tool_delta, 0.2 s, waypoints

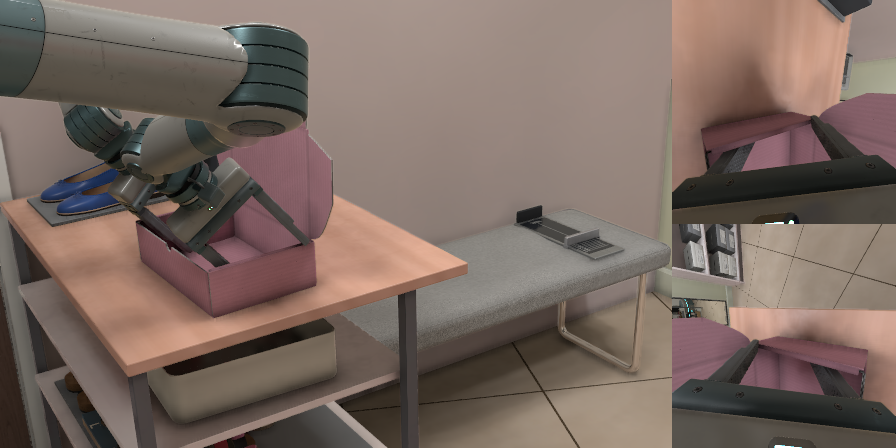R -115 532 1251, 55 78 31, -73 63 -28, 93. L -251 535 1454, 51 77 38, 55 -63 55, 99. Base. Camera 1331, -2 36 93, 100 5 0

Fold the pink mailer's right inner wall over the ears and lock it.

R512511514499505496499 L517497507502507504499
